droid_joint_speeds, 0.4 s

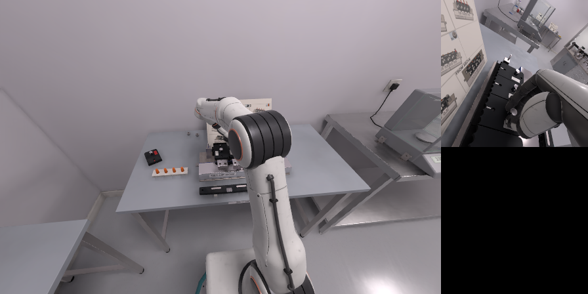R joints -15 27 87 -68 103 95, 632 2 931, 4 -6 -100, -21 -98 5, 5, tips 21 52 176, 34 79 178, 9 80 177, -14 61 80, -31 59 72. Torso joints 427. Base. Head -6 42. Camera 25 148 1501, 74 -8 -67, -10 -99 0

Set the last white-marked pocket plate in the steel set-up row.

[0.00, 0.00, 0.00, 0.00, 0.01, -0.01, 0.91, 0.000, -0.022, 0.003, 0.003, 0.017, 0.003, 0.000, 0.016, 0.002, 0.000, 0.000, 0.000, 0.000, 0.000, 0.000, 0.000, 0.000, 0.000, 0.000, 0.00, 0.00]
